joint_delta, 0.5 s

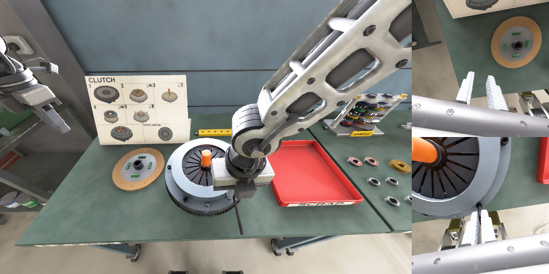R joints 146 0 -140 134 -50 28 76, 264 -68 149, -1 0 -100, 9 -100 0, 5. L joints 78 72 -62 95 -92 108 1, 419 419 233, 0 0 -100, -34 -94 0, 24. Torso joints 465. Base. Head 0 45. Camera 121 -1 490, 71 0 -71, 0 -100 0

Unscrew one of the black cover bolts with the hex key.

R562399461490733425842495 B500500500
